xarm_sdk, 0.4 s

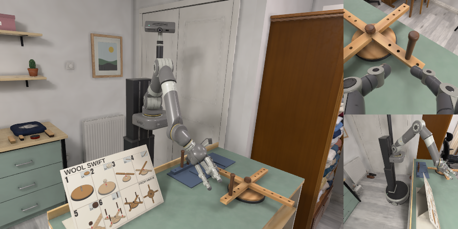R 725 -136 163, 60 43 -68, 59 -81 1, 36, tips 0 -30 175, 30 125 157, 0 29 178, -30 124 157. Base. Camera 1265 -997 710, -69 68 -25, 70 72 4
arm.set_servo_cartesian([724.7, -136.0, 163.1, 179.5, -47.3, 36.5])
arm.set_gripper_position(199)
arm.move_thumb(0.0, -30.3, 175.4)
arm.move_index(30.3, 124.6, 157.1)
arm.move_middle(0.0, 28.7, 177.8)
arm.move_ring(-30.3, 124.3, 157.1)
base.move(0.0, 0.0, 0.0)

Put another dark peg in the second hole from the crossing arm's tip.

arm.set_servo_cartesian([626.6, -127.8, 172.2, 180.0, -47.4, 39.8])
arm.move_thumb(0.0, -30.4, 175.4)
arm.move_index(30.3, 125.1, 156.9)
arm.move_middle(0.0, 28.0, 177.7)
arm.move_ring(-30.3, 124.1, 157.5)
